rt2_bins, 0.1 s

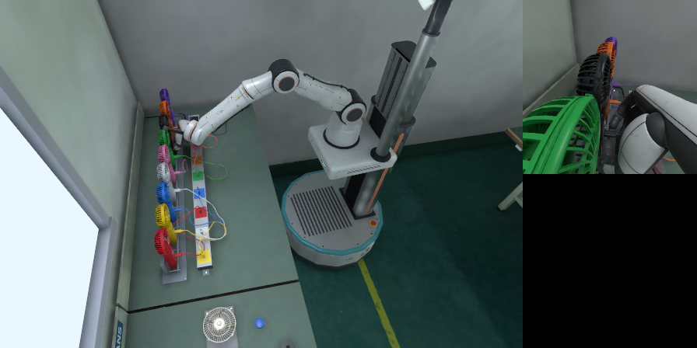R 828 -201 67, 49 -18 -86, -25 -97 6, 11, tips 24 44 155, 25 90 157, 8 62 105, -14 57 95, -30 55 86. Base. Camera 689 956 1137, -15 -62 -77, -97 25 -1

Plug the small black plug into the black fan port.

0 124 129 134 128 128 128 233 128 128 128 128 128 128 128 128 128 128 128 127 128 128 127 128 128 128
